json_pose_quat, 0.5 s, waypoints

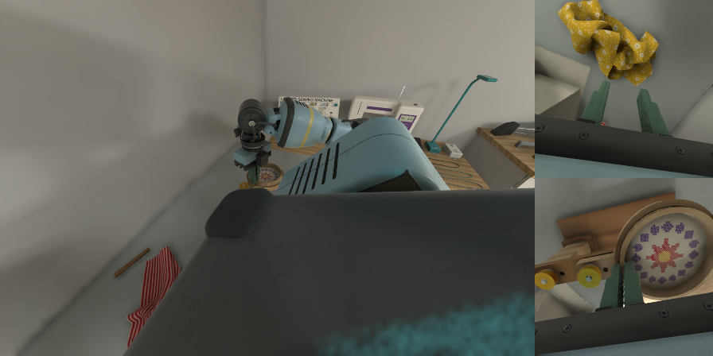R 304 -486 217, 1 1 -100, -35 -94 -1, 4. L 391 267 217, 1 0 -100, 99 16 0, 38. Base. Head -70 40. Camera 114 -80 598, 26 -72 -65, -94 -34 0
{"right": {"position": [0.304, -0.486, 0.217], "rotation": [0.006, -0.984, 0.180, -0.005], "gripper": 0.004}, "left": {"position": [0.391, 0.267, 0.217], "rotation": [0.003, 0.647, 0.763, 0.001], "gripper": 0.038}, "base": [0.000, 0.000, 0.000], "head": [-1.228, 0.703]}

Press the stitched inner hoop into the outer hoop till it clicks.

{"right": {"position": [0.304, -0.486, 0.215], "gripper": 0.022}, "head": [-1.225, 0.704]}
